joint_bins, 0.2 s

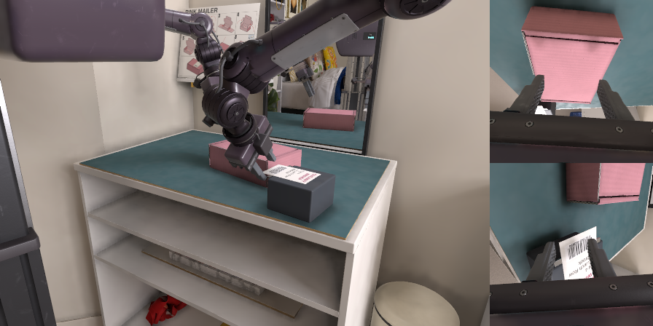R joints 78 25 -121 120 -47 -68 69, 406 -42 98, 66 11 -74, 73 12 67, 42. L joints 76 55 -87 84 -65 16 32, 538 228 162, 5 -47 -88, 100 5 2, 70. Torso joints 811. Base. Camera -113 -519 343, 65 69 -32, 73 -69 1

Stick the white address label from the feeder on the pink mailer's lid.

132 125 121 124 139 132 124 97 128 128 128 129 128 128 128 162 128 128 128 128
